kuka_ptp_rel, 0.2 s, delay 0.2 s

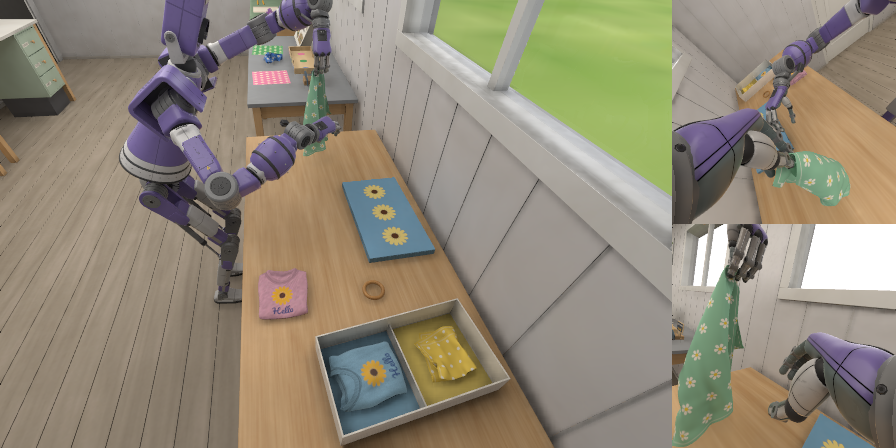R joints 62 53 -31 111 80 -40 10, 549 -117 243, 20 60 -77, 78 38 50, 43, tips 15 17 124, 21 76 125, 4 76 125, -13 77 122. L joints 136 22 -81 59 119 -95 -44, 546 65 414, 0 18 -98, 1 98 18, 0, tips 19 -47 125, 25 -56 127, 5 -46 125, -12 -47 122. Torso joints 432. Base. Camera 390 -1202 841, 14 70 -70, 99 -16 4

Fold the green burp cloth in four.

R: PTP_REL {A1 2.87, A2 -4.29, A3 -0.17, A4 -8.14, A5 7.31, A6 -4.77, A7 -3.15}
R: GRIP(43.8)
L: PTP_REL {A1 -0.01, A2 -0.03, A3 -0.01, A4 -0.08, A5 -0.01, A6 -0.02, A7 -0.05}
L: GRIP(0.5)
